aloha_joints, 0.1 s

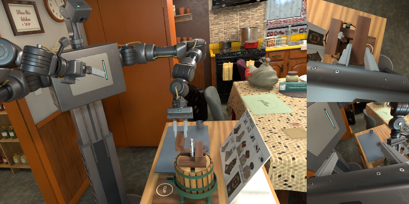R joints 84 40 -48 119 -61 46 -103, 369 -81 1397, -42 78 -46, 86 50 7, 110. L joints 88 48 -105 117 -45 -17 -77, 528 196 1076, 34 -39 -85, -75 -67 1, 31. Torso joints 912. Base. Camera 1137 -316 1546, -78 51 -35, 58 80 -14
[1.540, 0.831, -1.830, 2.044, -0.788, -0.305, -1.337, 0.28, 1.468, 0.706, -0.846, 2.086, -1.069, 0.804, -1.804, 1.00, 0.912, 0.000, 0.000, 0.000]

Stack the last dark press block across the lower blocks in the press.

[1.495, 0.818, -1.867, 1.980, -0.712, -0.306, -1.416, 0.00, 1.466, 0.708, -0.845, 2.088, -1.068, 0.804, -1.803, 1.00, 0.912, 0.000, 0.000, 0.000]
